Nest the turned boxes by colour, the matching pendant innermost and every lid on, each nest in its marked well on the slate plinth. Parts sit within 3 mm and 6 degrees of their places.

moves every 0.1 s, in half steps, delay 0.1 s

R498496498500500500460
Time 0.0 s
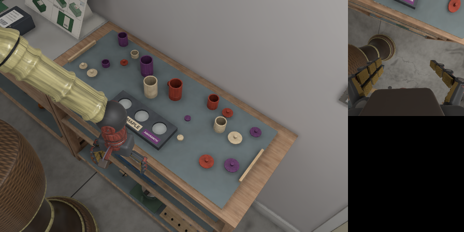C556 R466744366500600500596500471132e390604372

R498492502500498500460
R501488506500496500460
R511492514500492500500
R521506526500484500500
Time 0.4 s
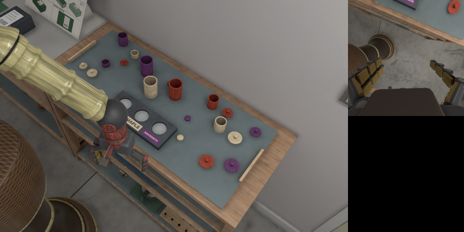C556 R468743367500600500597500474130e390604373

R535524542500476500460
R545538556500468500460
R553546565502464500460
R554548567502462498460
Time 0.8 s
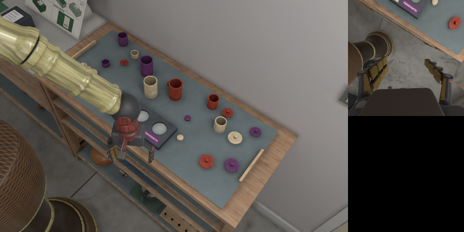C556 R477751378499600500600501495099e401610377

R553546565502462498460
R551544566502462498460
R552542567502462498460
R554540567502462498465
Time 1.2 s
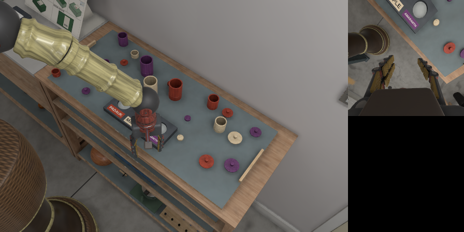C556 R489761392499600500598501522062e412620384

R556536567502462498500
R556536567502460498500
R554538567502460498500
R553540565502462498500
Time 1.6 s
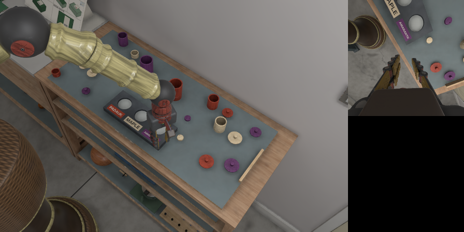C556 R502771408499600500586501551036e422632392

R556544567502462498500
R555550565502462498500
R548552560502466498500
R542546551502470498500
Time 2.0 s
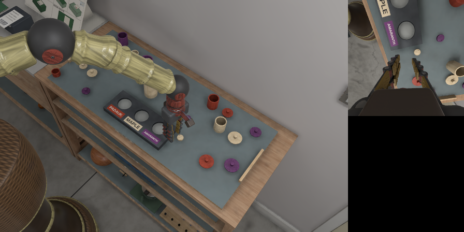C556 R512780420499600499572501569036e431646400

R532536541502476498500
R524528528502484498500
R511522516502490498500
R505514507502494498500
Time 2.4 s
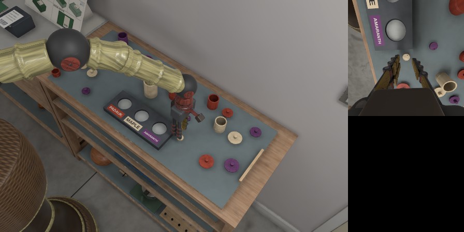C556 R518788427500600500562501578036e436656404

R502506502
hold
hold
hold
hold
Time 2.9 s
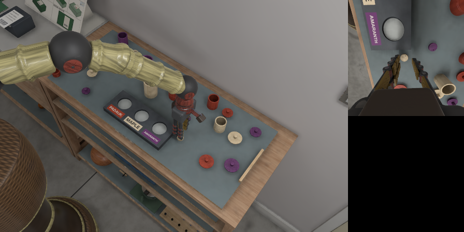C556 R518789427500600500561500579036e436657404

hold
hold
R496494499
R493492497
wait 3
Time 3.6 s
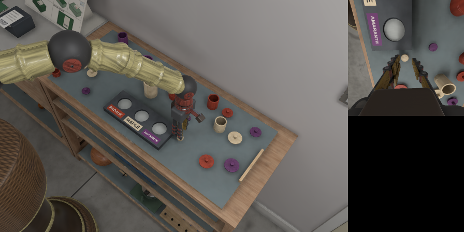C556 R518789427500600500561500579036e436657404

R497510496
R495526493
R494536491
R495532495500500500486
R495520497
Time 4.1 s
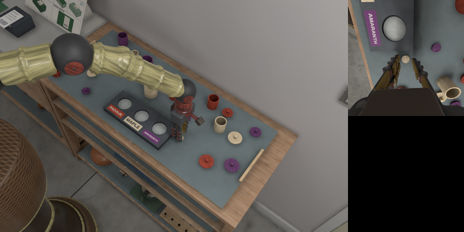C556 R518795426500600500561500579036e437661404

R496510499
hold
R496498499
hold
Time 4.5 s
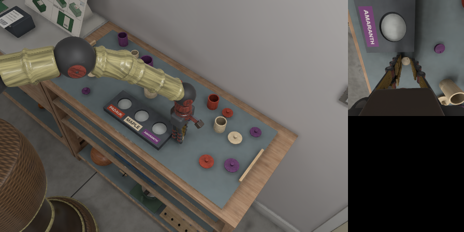C556 R518797426500600500561500579026e438662404

hold
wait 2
R498486498
R496472501
R493452507
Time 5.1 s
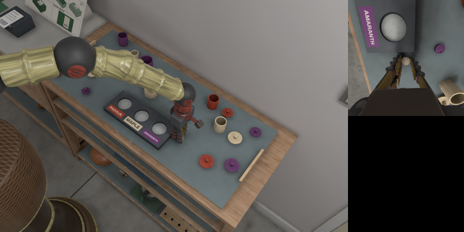C556 R518796426500600500561500579025e437660404

R487440519500502500500
R477438541500504500500
R467448563500508502500
R459454581500510502500
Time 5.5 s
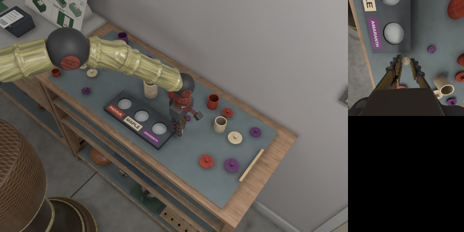C556 R514786432500600500563500578025e432652408

R456454590500510500500
R452456591500510500500
R452456591500510500500
R452456591500510502500
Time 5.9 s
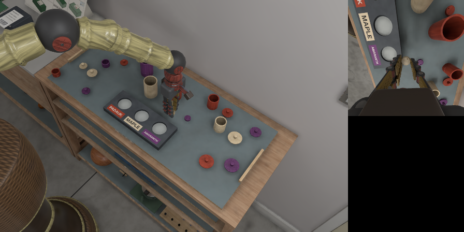C556 R506777451500600500569500573025e426646417

R453458593502510502500
R453462595502512500500
R453466597502512500500
R451476597500512500500
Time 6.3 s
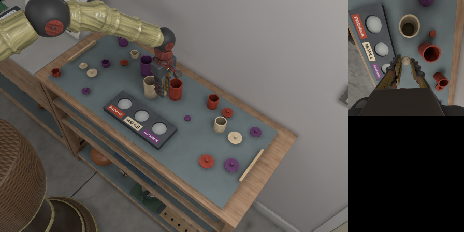C556 R496769473501600500575500566025e419643426

R449488597500510502500
R449494597500510500500
R450496599502512500500
R450496599502512500500
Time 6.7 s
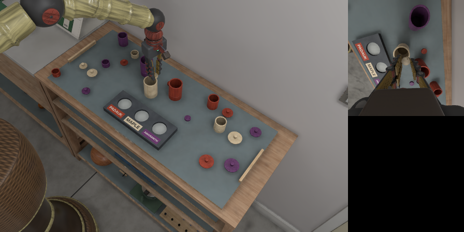C556 R487768492500600499579500561025e414646437

R449498597502512500500
R449500597502512500500
R451502597502512500500
R451504597502510500500
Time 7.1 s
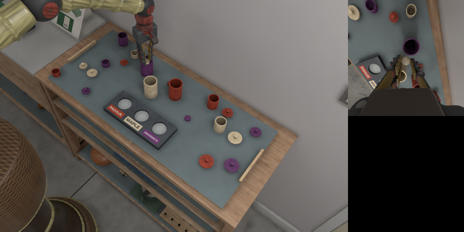C556 R477768513500600500584500554025e409652448

R453510593502510500500
R456524588502510500500
R458540579502510500500
R464546566502508500500
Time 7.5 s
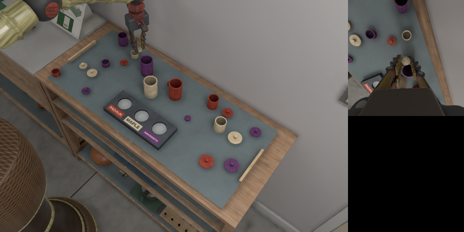C556 R468772532500600500588500547025e405664458

R470542555502506500500
R477534539502504500500
R483526526502504500500
R489518514
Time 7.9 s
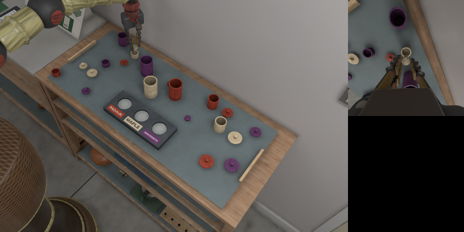C556 R463782543500600500590500543025e403675464

R491512506
hold
hold
hold
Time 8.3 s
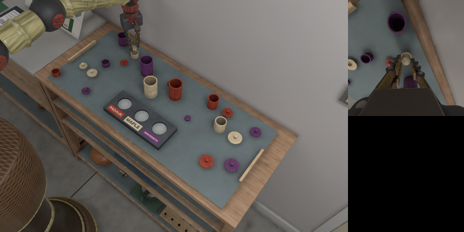C556 R462784545500600501590500543025e403677464

hold
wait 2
R497508496
R497518496
R497526496
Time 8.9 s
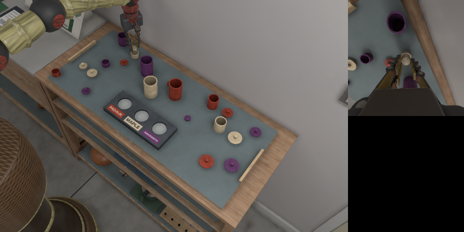C556 R462786545500600500590500543025e403679465

R498522498
R497518496
R497512496500500498510
R495508495500500500508
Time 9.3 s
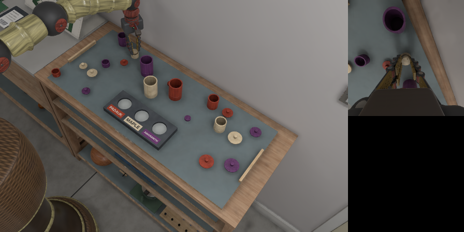C556 R463791545500600500590500543025e404683465

R495504497500500500500
R497500496
hold
hold
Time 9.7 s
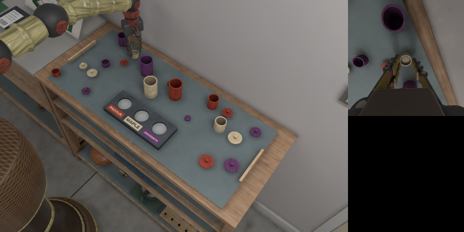C556 R463793545500600500590500543033e404684465

hold
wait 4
R495496495
hold
hold
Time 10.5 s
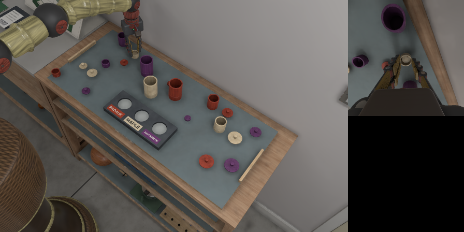C556 R463793545500600500590500543033e404684465

hold
R497484494
R500472492500502500500
R513452481500504500500
R525440469500508500503
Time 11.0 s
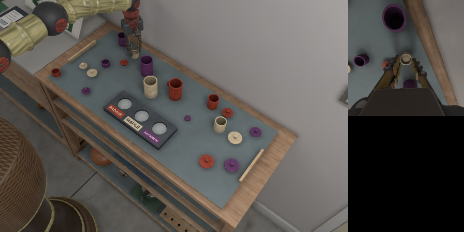C556 R463789544500600500591500542033e404680464

R538426456500512500500
R545422447500514500500
R546432444500512500500
R547446446500512500500
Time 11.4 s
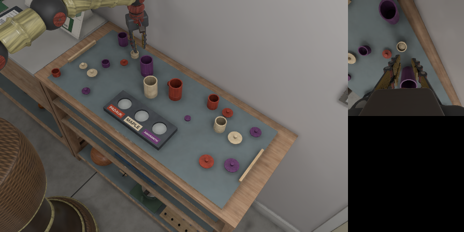C556 R473774534500600501594500534035e408668458

R554468441498516500500
R563482433498518500500
R569494426500520500500
R571498423500520498500
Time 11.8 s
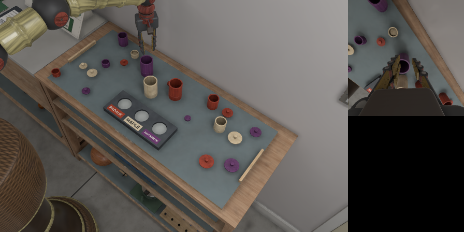C556 R484770523500600500597500524036e414665451

R564504429500518498500
R553512439500516500500
R545532447500514500500
R540552452500512498500
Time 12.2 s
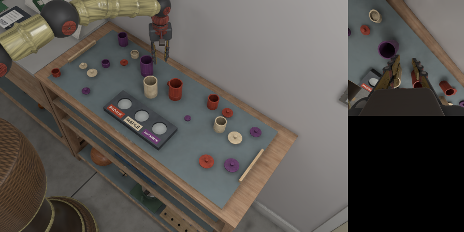C556 R498772509500600501599500511036e421669444

R535558459500510498500
R528552466500508498500
R521540473500506498500
R511530482500504498500
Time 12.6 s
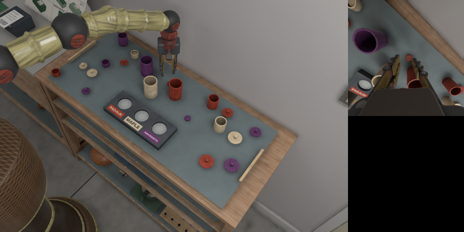C556 R505785501500600500600500504036e426677442

R504520489
R501510494500502500500
R497504494
hold
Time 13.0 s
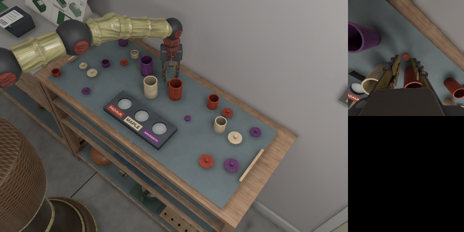C556 R507789500500600500600500502036e427681441

hold
hold
hold
R496510499
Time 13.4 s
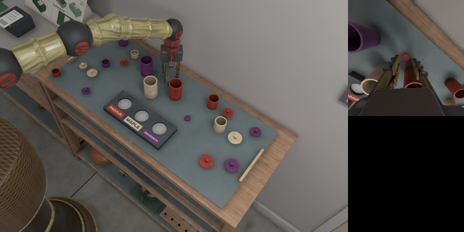C556 R507789499500600500600500502036e427681441

R496524501502500498500
R496534499
R498530498502500500486
R495520497500500500500
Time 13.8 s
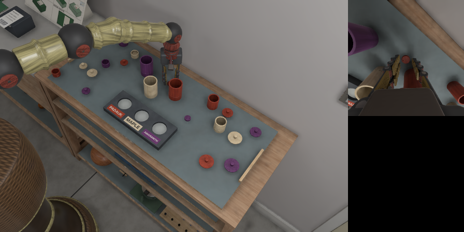C556 R507796500500600500600500502036e428686442

R495508497
hold
R495496497
R495496497
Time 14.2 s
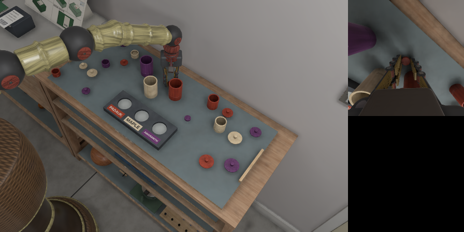C556 R507797500501600500600499502026e427687442

hold
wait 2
R495484497
R491468498
R480440500
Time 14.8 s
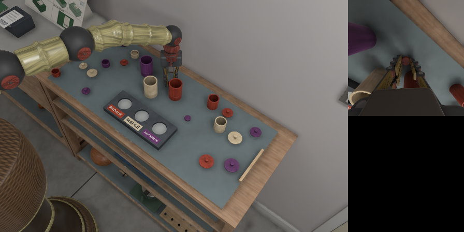C556 R507796500501600500600499502025e427684442

R465420501
R456404502
R447404502
R444420505
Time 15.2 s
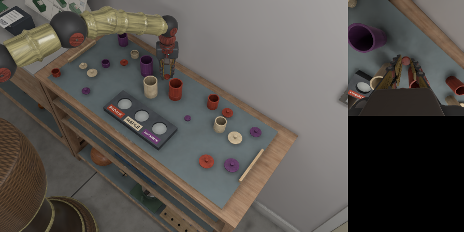C556 R500781500501600501600499502025e422664441

R442444503
R423468504
R401482507
R386488510
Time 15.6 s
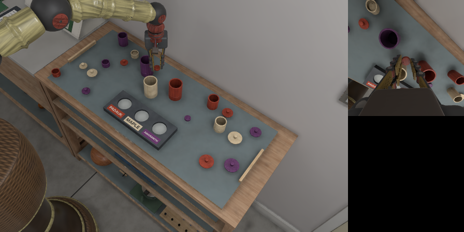C556 R484771502501600500600499502025e413650441

R380494509
R381496507
R381500507
R383502508
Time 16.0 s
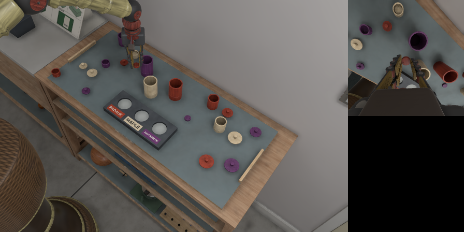C556 R462771504501600500600499502025e400638442

R381506508
R381506508
R381506508
R381506508
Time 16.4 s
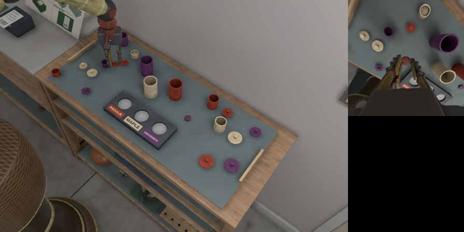C556 R435773507501600500600499502025e388632444

R383508508
R383510506
R383512508
R383514508
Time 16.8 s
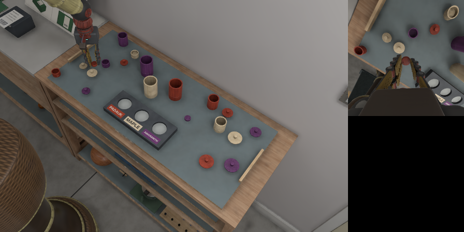C556 R414775508501600500600499502025e376628446

R383514508
R383516508
R387516507
R399514505
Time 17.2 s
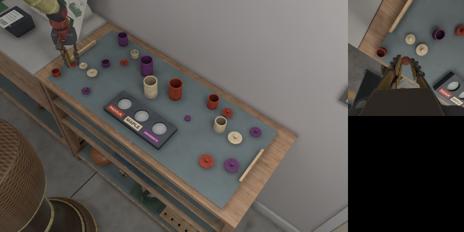C556 R390779511501600500600499502025e364628449

R415514504
R438512504
R456514502
R474512501
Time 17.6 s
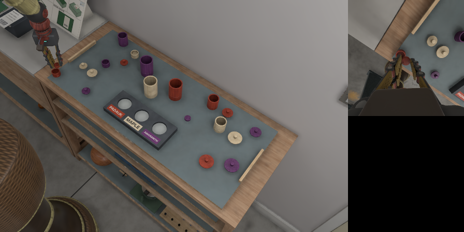C556 R374782512501600500600499502025e357629452

R487510498
R495504497
hold
hold
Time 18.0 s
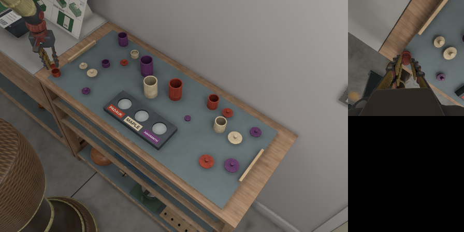C556 R371785513501600500600499502025e356630453

hold
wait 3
R506498499
hold
hold
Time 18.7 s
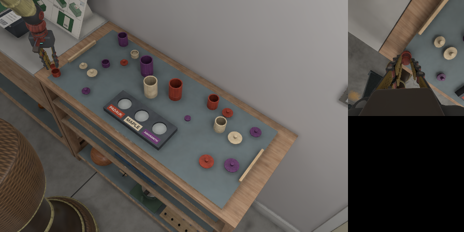C556 R371785513501600500600499502025e357630453

R504496497
hold
hold
R500508498
R500520498
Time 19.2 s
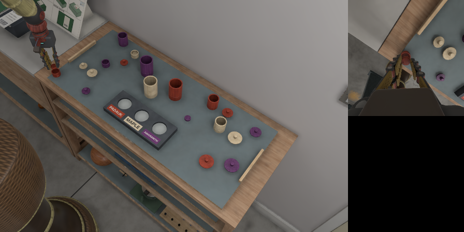C556 R372785513501600500600499502025e357630453

R500526498
R502522500
R502518498
R501512496502500500510
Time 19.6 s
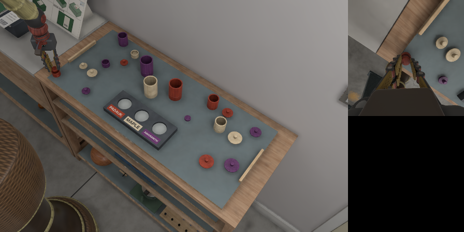C556 R372791513500600500600500502025e357634456

R501508496502500500507
R501504496
R502502498
hold
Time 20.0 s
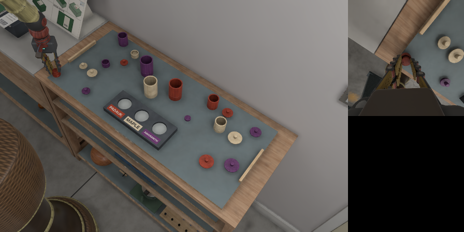C556 R371793513501600501600499502030e357635456

hold
hold
hold
hold
R506486499
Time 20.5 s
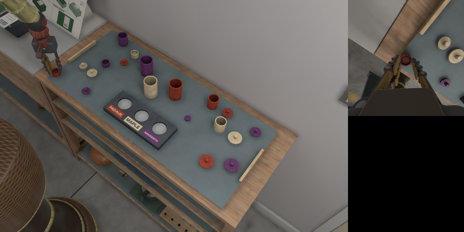C556 R372793513501600501600499502032e357635456

R515476501
R536470507
R559472511500500502488
R585474518
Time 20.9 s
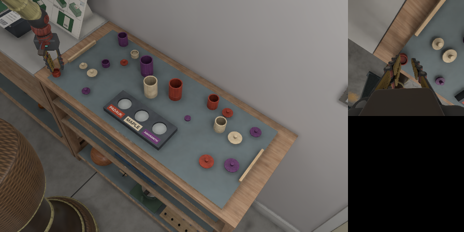C556 R380788515500600501600500502033e361633455

R602476523
R611478526
R611480526500500498500
R610484524
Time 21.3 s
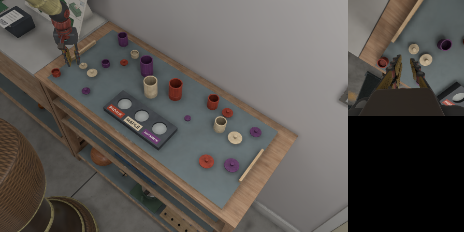C556 R403784521499600501600501502021e372636455

R610486524
R611490526
R611492528
R611496526
